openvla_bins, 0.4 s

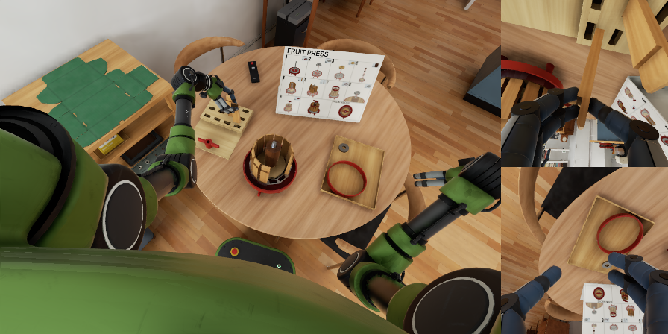R 553 36 666, -3 11 99, -100 8 -4, 55, tips 0 -36 145, 12 36 147, -12 35 147. L -68 -256 919, 63 48 61, 26 -87 41, 5, tips 0 10 144, 12 -14 147, -12 -11 146. Base. Camera 1619, 0 -42 -91

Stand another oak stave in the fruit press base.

128 128 128 128 128 128 111 128 128 128 128 128 128 128 128 128 137 122 101 175 134 110 0 128 128 128 128 129 127 128 128 128 128 128 128
